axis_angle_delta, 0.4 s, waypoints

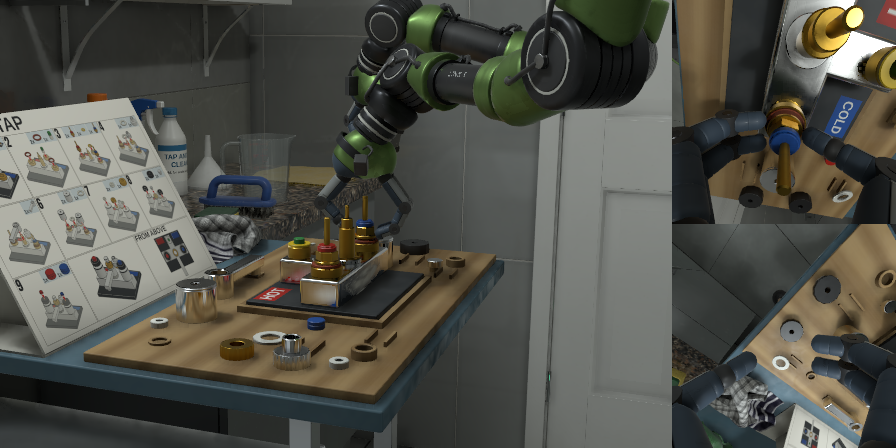R 548 -314 164, 0 0 -100, -75 66 0, 47, tips 0 -33 130, 12 32 130, -12 32 131. L 476 -78 81, -2 0 -100, 99 17 -2, 31, tips 0 25 130, 12 -24 131, -12 -23 131. Base. Camera 53 1174 379, 34 -92 -21, -94 -35 0

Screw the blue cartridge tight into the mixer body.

right position: -0.1 0.0 0.0; gripper: 4.8; thumb: 0.0 0.0 0.0; index: 0.0 0.0 0.0; middle: 0.0 0.0 0.0
left position: 0.2 -0.1 0.2; rotation: 0.01 -0.01 1.00 61.8; gripper: 2.5; thumb: 0.0 -0.5 0.0; index: 0.0 0.6 0.0; middle: 0.0 0.5 0.0
base: 0.0 0.1 0.0
